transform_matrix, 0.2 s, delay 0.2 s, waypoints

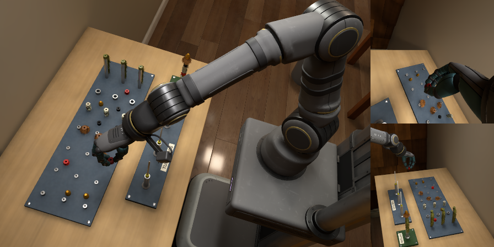R 479 205 158, 0 1 -100, 92 40 1, 5, tips 13 32 104, 21 49 106, 5 50 105. Base. Camera 345 479 802, 0 -55 -84, -95 -25 16
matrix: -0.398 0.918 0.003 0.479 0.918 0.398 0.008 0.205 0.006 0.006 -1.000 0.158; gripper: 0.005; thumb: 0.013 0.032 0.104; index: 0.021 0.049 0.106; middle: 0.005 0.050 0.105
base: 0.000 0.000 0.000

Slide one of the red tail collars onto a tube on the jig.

matrix: -0.348 0.938 -0.004 0.440 0.938 0.348 0.000 0.193 0.001 -0.004 -1.000 0.174; gripper: 0.000; thumb: 0.014 0.038 0.102; index: 0.020 0.045 0.105; middle: 0.005 0.048 0.104
base: 0.001 0.001 -0.001
